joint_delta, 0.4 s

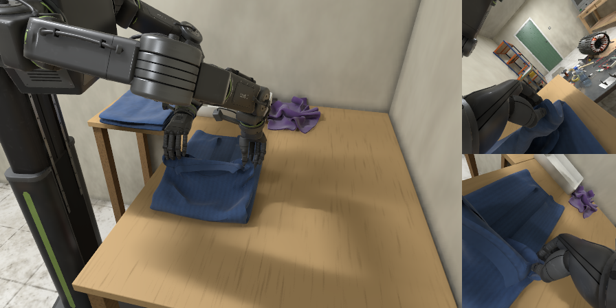R joints 87 24 -116 88 93 -48 -17, 490 -60 111, -6 -37 -93, 17 91 -37, 0, tips 14 37 102, 18 50 106, 4 49 105, -10 43 102, -23 44 92. L joints 53 43 -96 119 88 -24 -45, 285 -28 112, -6 -37 -93, 16 91 -38, 0, tips 15 -39 101, 19 -52 106, 4 -50 105, -11 -45 102, -23 -46 91. Torso joints 813. Base. Camera 487 -794 612, -4 84 -54, 100 5 0

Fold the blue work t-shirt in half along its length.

R511567486555473509547500t505532478i499476488m500488494r500500500l500501500 L505452504471542465455500t503471479i497525488m500511494r500501500l500500500 B503498540
